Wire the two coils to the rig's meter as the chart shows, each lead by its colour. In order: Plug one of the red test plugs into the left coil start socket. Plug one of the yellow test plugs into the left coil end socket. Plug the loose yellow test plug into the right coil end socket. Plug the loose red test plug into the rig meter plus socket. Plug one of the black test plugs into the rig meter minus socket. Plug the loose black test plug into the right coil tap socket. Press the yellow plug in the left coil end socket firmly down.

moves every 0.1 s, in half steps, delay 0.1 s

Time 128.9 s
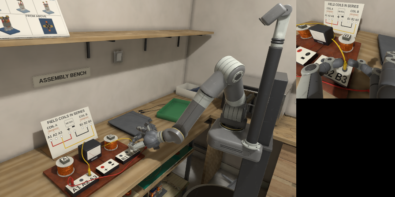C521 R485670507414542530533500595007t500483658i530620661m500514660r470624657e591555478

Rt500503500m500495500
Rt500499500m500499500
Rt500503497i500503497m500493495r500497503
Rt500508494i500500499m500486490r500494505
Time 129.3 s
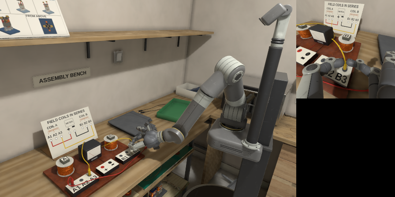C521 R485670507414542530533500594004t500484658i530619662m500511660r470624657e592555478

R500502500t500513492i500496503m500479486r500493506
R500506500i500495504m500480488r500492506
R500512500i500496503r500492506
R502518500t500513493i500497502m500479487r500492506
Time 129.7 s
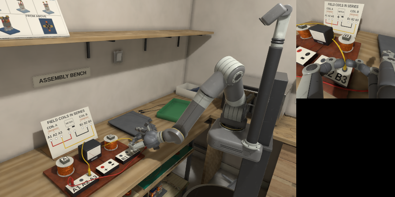C521 R485671507414542530533500594000t500486656i530611668m500509658r470615665e591555478

R502520500r500492505
R500518500i500499500r500492505
Ri500501499r500492505
R500506500r500492505
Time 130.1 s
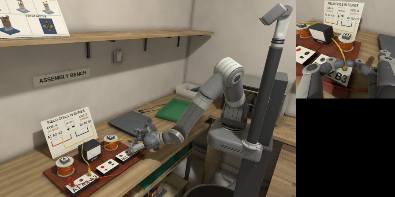C521 R485672507414542530533500595000t500486656i530604673m500510658r470605671e590556477

R502500500r500491504
hold
R500500500t500513493i500504497m500478486r500495502
hold
hold
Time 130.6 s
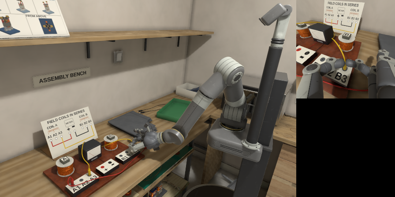C521 R485672507414542530533500594000t500487656i530603674m500509659r470596676e591556478

R500498500t500511494i500503498m500481488r500502499
Rt500503497i500514490m500492494r500513493
R500496500t500494501i500522484m500506500r500526484
R500496500500500498500t500491501i500519486m500511501r500521487
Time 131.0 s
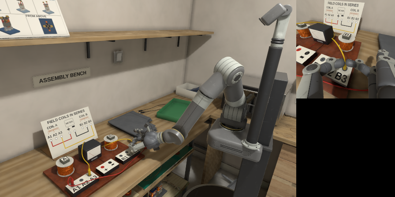C521 R485672507414542530533500594003t500485657i530610669m500511659r470608669e591556478

R502492500499498496500t500491501m500512501r500514490
R508488501499494494500t500494501i500506495m500508501r500508493
R514482502498488486500t500498501i500504496m500502501
R518474501496482478500i500503497e529442568
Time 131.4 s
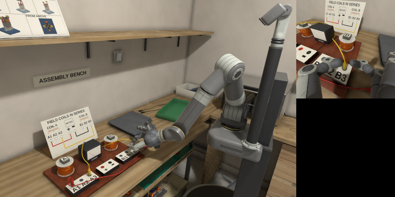C521 R487669506416547525528499596021t500477658i530623659m500522660r470623658e593550484

R525464504497474470500m500499500e543432588
R530460509498468464500e550430607
R533460517497464460500
R532464525501464459500
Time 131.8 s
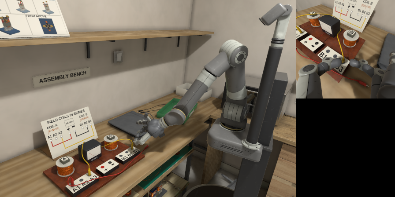C521 R493662508427568506505496600020t500477658i530624657m500521660r470624657e603536506

R529474528504466461500
R525486528506470465500
R521494529509472466500
R521504527510468464500e485502521
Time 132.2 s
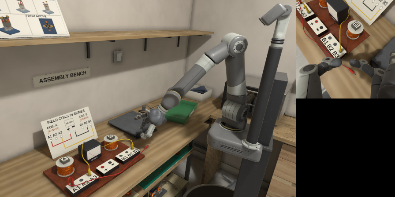C521 R500658514447585495480493598020t500477658i530625657m500521660r470624657e607531521

R519514529514464459500
R514522526519462456500
R507526519521462458500
R502524510526462461500
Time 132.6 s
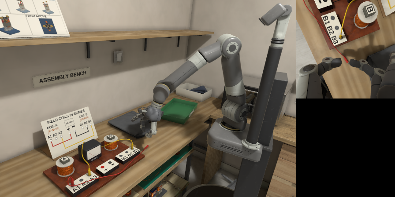C521 R504663519477597497451491587020t500477658i530625657m500521660r470624657e598535519

R499522504528462463500
R498520500531462467500
R498520498531464469500
R499520496530468473500
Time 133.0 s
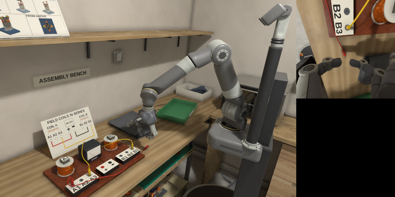C521 R504667520501599516426490566020t500477658i530625657m500521660r470624657e585543510

R500524498527472479500
R500522498520480487500
R500520500515486491500
R502516500509492494500
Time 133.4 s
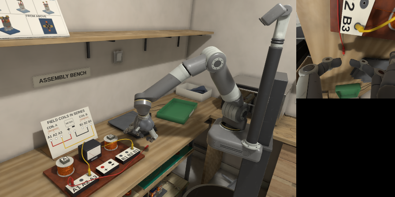C521 R504672520509594533415490551020t500477658i530625657m500521660r470624657e579549503

R502514500
hold
hold
R500500500
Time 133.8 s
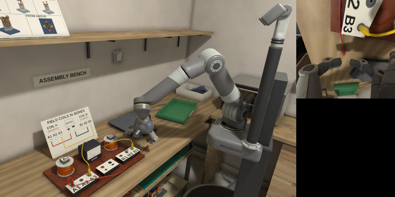C521 R504674520509594534414490550020t500477658i530625657m500521660r470624657e578550502

hold
R500502500
R500510502
R503520504500498500500
R503534506
R503546506
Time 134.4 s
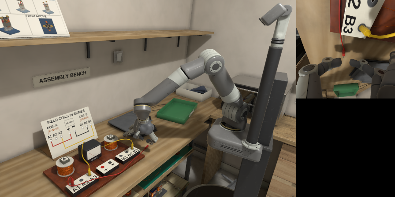C521 R505677521509594534414490549020t500477658i530625657m500521660r470624657e576552501

R505550505
R503544504
R500532502
R500524502
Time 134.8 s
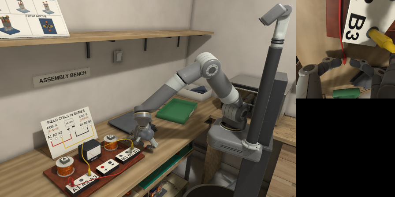C521 R505687522509593534414491549020t500477658i530625657m500521660r470624657e572556500

R502516500
R500512500500498502500
R498512500
Rt500498502
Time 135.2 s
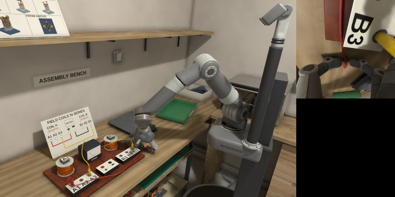C521 R506689522509594534413490549019t500479656i530625657m500521660r470624657e571557500

Rt500498503
hold
Rt500500503m500497500
Rt500502502m500495500
Rm500495500
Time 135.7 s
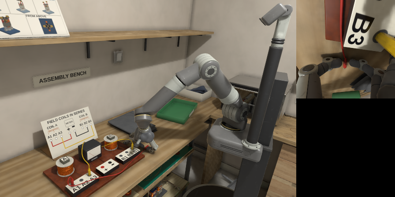C521 R506689522509594534413491549016t500479656i530625657m500518660r470624657e571557500

Rt500502502m500495500
Rt500502502m500495500
Rm500495500
Rt500497502m500495500
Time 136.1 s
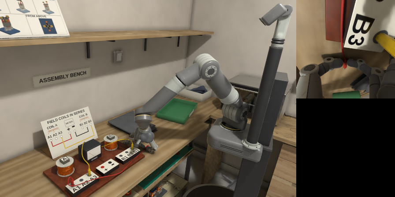C521 R505689522509594534413491549008t500481656i530625657m500512660r470624657e571557500

Rm500495500
Rt500501501i500498502m500496498r500498502
Ri500496504r500497503
Rt500503501i500494505m500497498r500496503
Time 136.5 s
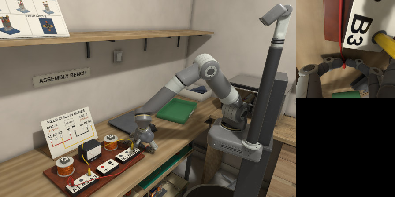C521 R505689522508594534413490549006t500481655i530623658m500510660r470623658e571557500

R500504502t500503501m500496498r500495504
R498496502t500503501m500495498r500495504
R498484502t500504500i500496503m500494497
R500472500t500505498i500495504m500493496r500496504
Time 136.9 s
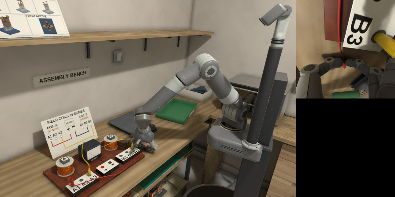C521 R505688522509594534413490549005t500481657i530618663m500510660r470618662e572556500

R502466500t500506498i500493505m500492496r500494504
R500466500t500507497i500492505m500491495r500492506
R500474500i500492505m500490495r500492505
R500482500t500508496i500492505m500489494r500492505
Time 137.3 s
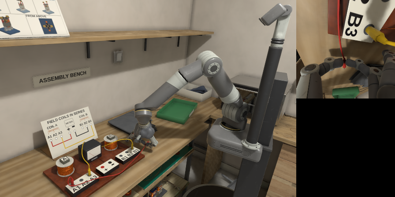C521 R505681522508594534413490549004t500482657i530609669m500510660r470610668e575553501

Ri500492505m500488494r500492505
R500498500i500492505r500492505
Ri500493503r500493504
hold
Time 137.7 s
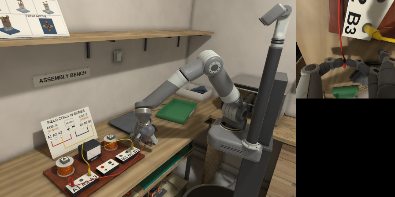C521 R505680522508593534413490549004t500482658i530599675m500510661r470601674e576552501

Ri500497501
R500494500i500498501r500498501
R498484500
R498468500496502501500
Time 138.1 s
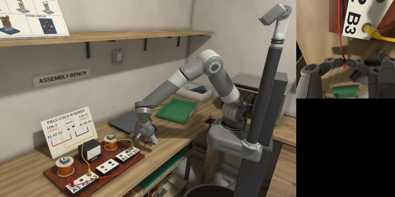C521 R505678522508593534413490549004t500482658i530596676m500510661r470598675e576551502

R498454500492504503500
R494434501489508506500
R490416500485510509500
R486402498480512511500
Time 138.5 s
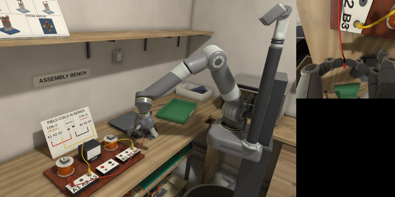C521 R504664521505596526416490554004t500482658i530595676m500510661r470597676e583544508

R482392501476514514500
R476388502474518516500t500509494m500486492r500499500
R470388501475518518500t500511493m500484490
R464390500475518520500t500512493m500482489r500499500
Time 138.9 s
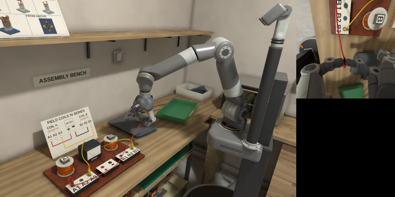C521 R498639521495600507425491566004t500482658i530595676m500510661r470596676e594536518

R458392501475518522500t500514491m500480487r500498500
R451394500475518522500t500512493i500499501m500482489r500498501
R445398497475518522500t500513491m500480487
R437404496478518524500t500515490i500499500m500477485e507496505
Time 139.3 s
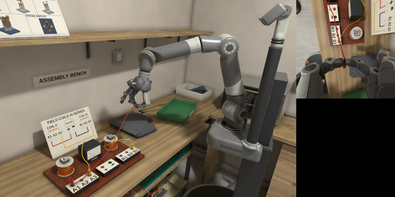C521 R487615520478597491437493577004t500483658i530595677m500510661r470595676e600533524

R430410495478518526500m500476484
R425416490480518528500
R419422491481518530500
R413432486481518530500t500516489
